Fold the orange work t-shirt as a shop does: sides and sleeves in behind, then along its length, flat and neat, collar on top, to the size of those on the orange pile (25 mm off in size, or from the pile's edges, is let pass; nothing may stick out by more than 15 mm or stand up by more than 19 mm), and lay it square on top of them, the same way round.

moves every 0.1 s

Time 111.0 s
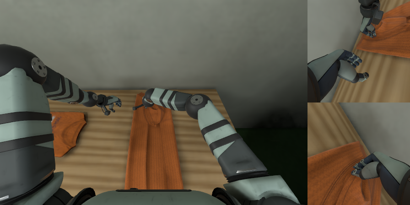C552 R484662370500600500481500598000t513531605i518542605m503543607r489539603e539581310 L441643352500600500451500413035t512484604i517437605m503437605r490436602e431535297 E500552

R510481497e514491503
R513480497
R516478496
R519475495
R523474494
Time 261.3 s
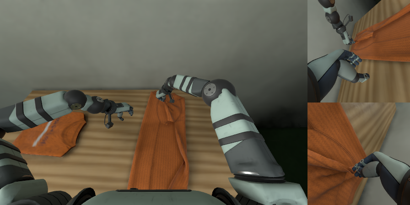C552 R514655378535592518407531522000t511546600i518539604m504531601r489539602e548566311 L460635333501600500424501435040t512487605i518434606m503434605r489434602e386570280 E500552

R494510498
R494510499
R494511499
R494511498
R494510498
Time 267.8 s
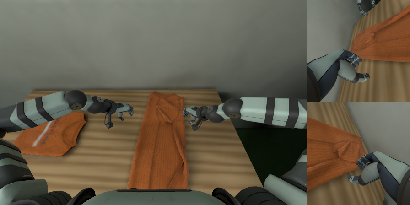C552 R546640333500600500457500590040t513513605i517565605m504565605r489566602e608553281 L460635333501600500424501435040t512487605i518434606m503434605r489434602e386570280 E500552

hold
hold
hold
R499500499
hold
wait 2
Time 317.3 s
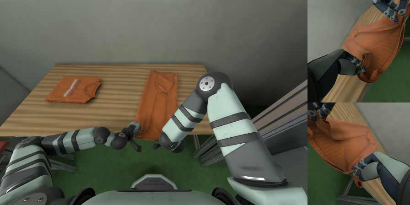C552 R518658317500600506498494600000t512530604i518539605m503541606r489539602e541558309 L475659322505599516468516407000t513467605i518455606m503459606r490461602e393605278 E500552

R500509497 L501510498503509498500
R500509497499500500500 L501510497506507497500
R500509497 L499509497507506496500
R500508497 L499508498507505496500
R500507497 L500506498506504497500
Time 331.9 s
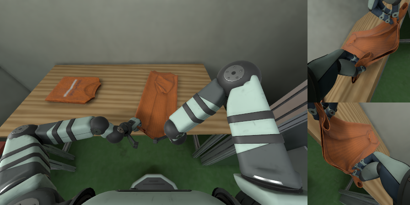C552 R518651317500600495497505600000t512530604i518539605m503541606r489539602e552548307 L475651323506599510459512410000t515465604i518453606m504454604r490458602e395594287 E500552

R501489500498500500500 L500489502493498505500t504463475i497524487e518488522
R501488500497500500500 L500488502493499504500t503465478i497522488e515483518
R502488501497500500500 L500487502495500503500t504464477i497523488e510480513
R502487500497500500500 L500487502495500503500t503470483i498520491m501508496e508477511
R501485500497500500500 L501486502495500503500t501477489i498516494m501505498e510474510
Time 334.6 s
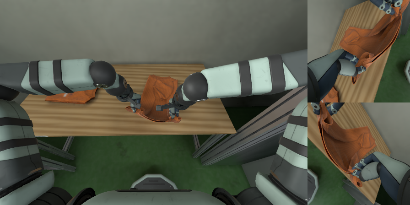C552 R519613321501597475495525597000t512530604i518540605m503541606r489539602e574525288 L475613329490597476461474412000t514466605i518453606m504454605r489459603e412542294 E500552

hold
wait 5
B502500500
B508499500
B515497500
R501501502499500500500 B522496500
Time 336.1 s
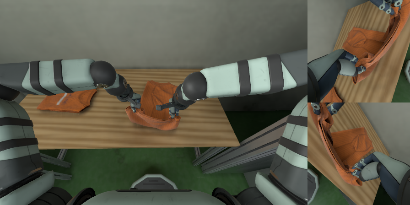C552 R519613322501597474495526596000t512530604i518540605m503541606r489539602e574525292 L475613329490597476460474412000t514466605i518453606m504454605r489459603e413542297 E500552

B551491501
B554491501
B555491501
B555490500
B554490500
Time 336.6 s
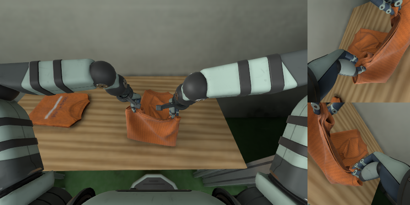C552 R519613321501597474495526596000t512530604i518540605m503541606r489539602e574525288 L475613329490597476460474412000t514466605i518453606m504454605r489459602e412542294 E500552

B553491501
B550492501
B546492501
B543493500
B537494500
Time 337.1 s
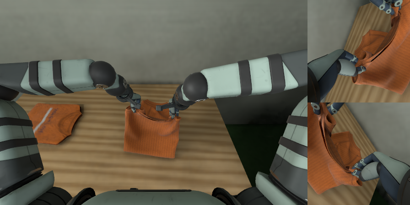C552 R519613321501597474495526596000t512530604i518540605m503541606r489539602e574525290 L475613328490597476461474412000t514466605i518453606m504454605r489459602e412542295 E500552

B532494500
B525495501
B519497501
B512498500
B505499500
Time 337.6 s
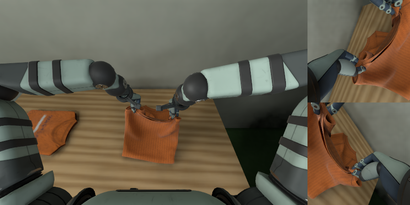C552 R519613320501597474495526596000t512530604i518540605m503541606r489539602e573525287 L475613328490597476461474412000t514466605i518453606m504454605r489459602e412541293 E500552

hold
hold
hold
hold
hold
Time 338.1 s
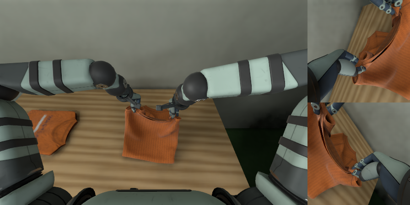C552 R519612321501597474495526596000t512530604i518540605m503541606r489539602e574525289 L475613329490597476461474412000t514466605i518453606m504454605r489459602e412542294 E500552

hold
hold
hold
R501503503 L501503503
R502507509 L502507510
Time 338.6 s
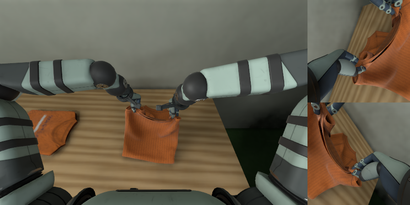C552 R519613321501597474495526596000t512530604i518540605m503541606r489539602e574525289 L475613329490597476460474412000t514466605i518453606m504454605r489459602e412542294 E500552

R504512514 L503511515
R504514516 L503514517
R504516517 L503515518
R504517517 L504516519
R504517516 L504517518
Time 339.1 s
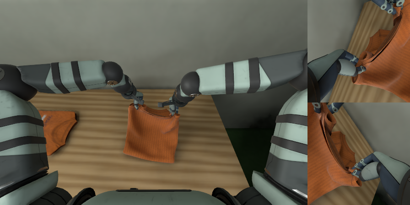C552 R521621331501596474495526596000t512530604i518540605m503541606r489539602e573531294 L477621339489596476461474412000t514466605i518453606m504454605r489459602e417547299 E500552

R504518516 L503518517
R504519516 L503518516501499500500
R503519515501501500500 L503518516
R503519513 L503518514
R503519511 L502519513
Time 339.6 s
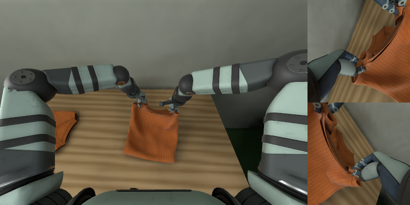C552 R523632340501597474496526597000t512530604i518540605m503541606r489539602e571539299 L478631349490597476461474412000t514466605i518453606m504454605r489459602e422553303 E500552

R503519511 L502519512
R502519511 L502520511e508517507
R502520510 L502520510e509518507
R502521509 L502520510500499500500e510515506
R502521508 L502520510e511515506
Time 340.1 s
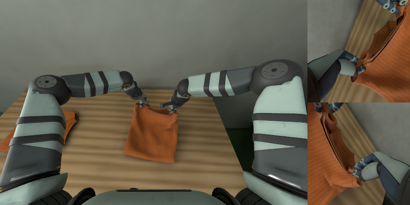C552 R524643346501597474496526596000t512530604i518540605m503541606r489539602e569547304 L479643355490597476462474411000t514466605i518453606m504454605r489459602e427560306 E500552

R502520508 L501521509e510515505
R503521507 L501522508e510518505
R502521507 L502521507
R502521506 L501520506
R501519504 L501519504500499500500
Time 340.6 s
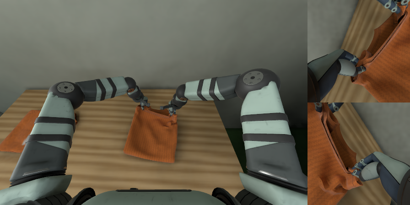C552 R525655351501597474496526597000t512530604i518540605m503541606r489539602e567555307 L480655360490596476462474411000t514466605i518453606m504454605r489459602e431569309 E500552

R500515502 L501515503
R501512501 L500511502
R501506500 L500506500501500500500
hold
hold
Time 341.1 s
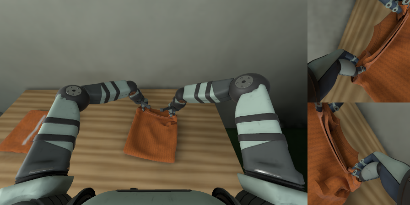C552 R525660352501597474496526597000t512530604i518540605m503541606r489539602e565559308 L480660362490597476463474411000t514466605i518453606m504454605r489459602e433572309 E500552

hold
R500500499
hold
hold
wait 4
R500499503499501500500 L500500499499500500500
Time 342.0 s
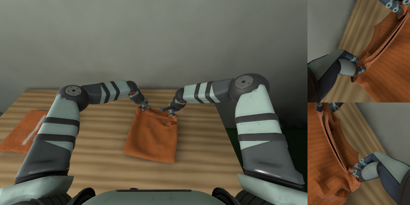C552 R525660352501597474496526597000t512530604i518540605m503541606r489539602e565559309 L480660362490597476463474411000t514466605i518453606m504454605r489459602e433572309 E500552

R501500507 L500500499499499500500
R502500508499501500500 L500501499499499501500
R502501508498501500500 L500501500498499501500
R501501507498502500500 L500501500
R501502506 L500502500499499500500
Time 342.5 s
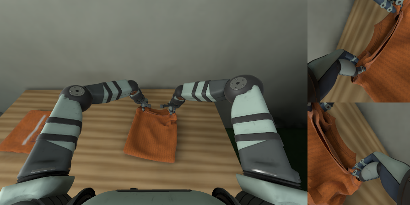C552 R526661357500596471499529596000t512530604i518540605m503541606r489539602e563561309 L480661362489596473465471411000t514466605i518453606m504454605r489459602e435573310 E500552

R501503504498501500500 L500503500498499501500
R500504503497501500500 L500504501497499501500
R500506503497501500500 L501507502497499501500
R501507503497501500500 L501508502497499501500
R501505501498501500500 L500504501
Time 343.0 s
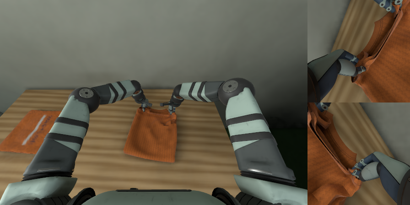C552 R526664359499594466500534594000t512530604i518540605m503541606r489539602e560565310 L480664363488594468467466412000t514466605i518453606m504454605r489459602e440576310 E500552

hold
hold
hold
hold
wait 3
R500500500 L500500500
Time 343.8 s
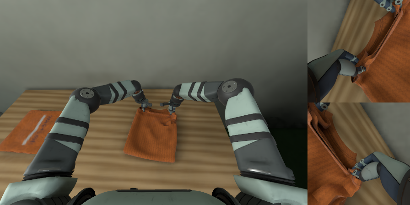C552 R526664359499594466501534594000t512530604i518540605m503541606r489539602e560565310 L480664364488594468467466412000t514466605i518453606m504454605r489459602e441576310 E500552

R500500502t505531483i497483490m501492494r499504501 L500500501t500486494i499508496m499501499r500496501
R501500502t502509496i500504500m500509500r499514502 L500499502t499504499i500494500m499489501r499487501
R501499502t500485501i500521502m499522500r500526502 L500499502t498521500i500481500m500483501r499474500
R501499502t500477501i500527501m499526500r499525500 L501499502t498526500i500479499m500480500r500479500
R500499501t500475501i499523499m499520498r501514499 L501499502t499521500i500484499m500486500r501488499
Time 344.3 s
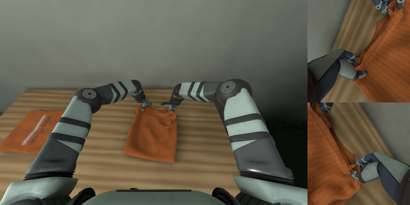C552 R527664361499594466501534594026t513521605i518557606m503561606r488562604e560566310 L480664365488594468467466412032t513482605i518437606m503438605r488437603e443576310 E500552

R500499501t500487500i499513499m500510499r501508498 L500498502t500510500r501493499
R500498501t500496500m500503500 L500498502t500503500i500498500
R501498501 L500498502
R501498502t500501500m500499500 L501498502
R501498502r500501500 L500498502
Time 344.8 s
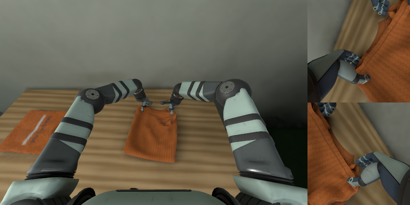C552 R527664362499594466501534594050t513508605i517570605m503571606r489570602e559566311 L481664367488594468467466412049t512491604i518430605m503430605r489430602e445577310 E500552

R500498502 L500498501
R500498501 L500498501
R500497501 L500497502
R501495501 L500495502
R502492500 L499492502
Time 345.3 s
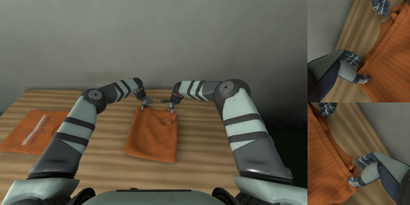C552 R527663363499594466501534594049t513509604i517570605m503570605r489570602e559566310 L481663369488594468467466412049t512491604i518430605m503430605r489430602e447577310 E500552

R504489498e504499500 L498489501
R504487498 L498487501
R505487497 L498488500
R504489496 L498489499
R502493497 L498493498
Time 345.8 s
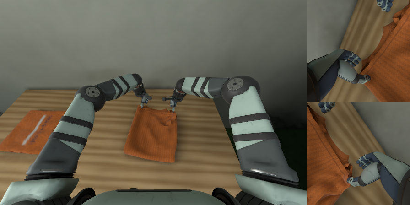C552 R529657363499594466501534594049t513509604i517570605m503570605r489570602e562562309 L480657370488594468467466412049t512491604i518430605m503430605r489430602e446573310 E500552

hold
hold
hold
L500499498500500501500
R500499498 L500499498
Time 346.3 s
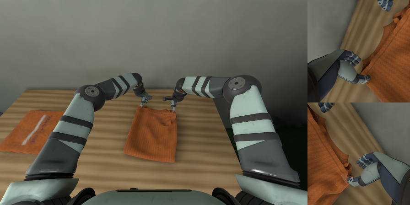C552 R529656363499594466501534594049t513509604i517570605m503570605r489570602e562561309 L480656370488594468467466412049t512491604i518430605m503430605r489430602e446573310 E500552

R501498497501504499500 L499499499500500500500
R502496495502508499500
R502495494503511499500
R504494493504514498500
R504493492505516498500 L500499498
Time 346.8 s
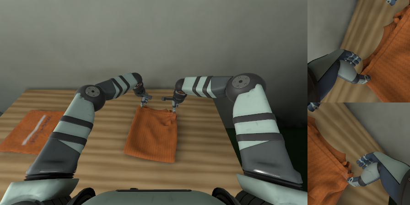C552 R531655361496595470517530594049t513509604i517570605m503570605r489570602e563559309 L480656370488594468467466412049t512491604i518430605m503430605r489430602e446573310 E500552

R504494492505516498500
R503495492505517498500
R502496493505517499500
R502497494505517499500
R502498494505517498500
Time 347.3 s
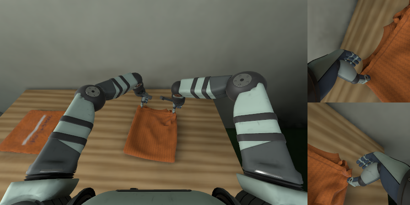C552 R532652358490598483549520585049t513509604i517570605m503570605r489570602e562558309 L480656370488594468467466412049t512491604i518430605m503430605r489430602e446573310 E500552

R500499494504516497500
R500499495503515497500
R500500496503514497500
R500501495502514497500
R499502496502514497500
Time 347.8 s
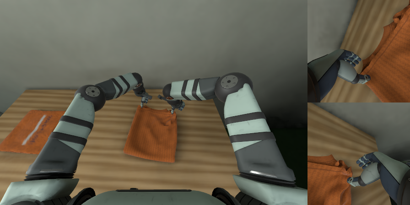C552 R533653356492599491572512568049t513509604i517570605m503570605r489570602e555560310 L480656370488594468467466412049t512491604i518430605m503430605r489430602e446573310 E500552

R500502496502513497500
R500502496502513497500e480505501
R499503497503513497500e476504500
R499503498503512497500e477504499
R500504498502509498500e481504499
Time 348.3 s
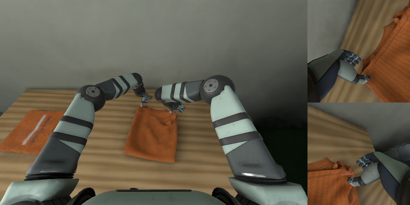C552 R533655355495600497586506550049t513509604i517570605m503570605r489570602e545562310 L480656370488594468467466412049t512491604i518430605m503430605r489430602e447573310 E500552

R500506499501505499500e486504499 L500499498
R501509499e491507500
R501511498e494510501
R500511498e496511501
R500510499e497511501
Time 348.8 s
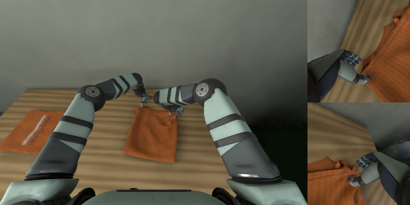C552 R532661355496600498588505548049t513509604i517570605m503570605r489570602e541565310 L480656370488594468467466412049t512491604i518430605m503430605r489430602e446573310 E500552

R500507499e496507500
R500503499e498504500
R500500498
hold
hold
R501500499t500502500i500499500m500498500r500498500
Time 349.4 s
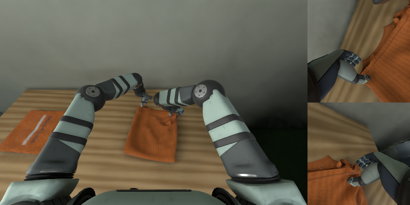C552 R533662355496600498588505548049t513509604i517570605m503570605r489570602e540567310 L480656370488594468467466412049t512491604i518430605m503430605r489430602e446573310 E500552

Rt500505500i500495500m500495500r500495500
Rt500505500m500495500
Rt500505500i500495500m500495500r500495500
Rt500504500i500495500m500495500r500495500
Rt500504500i500495500m500495500r500495500
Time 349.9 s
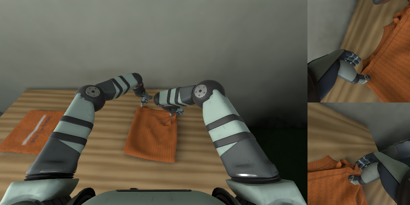C552 R533662355496600498588505548036t513515605i517564606m503563605r489564602e540567310 L480656370488594468467466412049t512491604i518430605m503430605r489430602e446573310 E500552

Rt500504500i500494500m500495500r500495500
Rt500504500i500494500m500495500r500495500
Rt500504500i500494500m500495500r500495500
Rt500504500i500494500m500495500r500495500
Rt500505500i500494500m500495500r500495500
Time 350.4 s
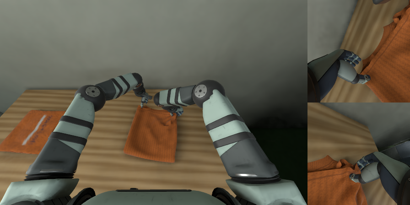C552 R533662355496600498588505548022t513521605i517555606m503555605r489556602e540567310 L480656370488594468467466412049t512491604i518430605m503430605r489430602e446573310 E500552

Rt500505500i500494500m500495500r500495500
Rt500505500i500494500m500495500r500495500
Rt500505500i500494500m500495500r500495500
Rt500505500i500493500m500494500r500495500
Rt500505500i500493499m500494500r500495500
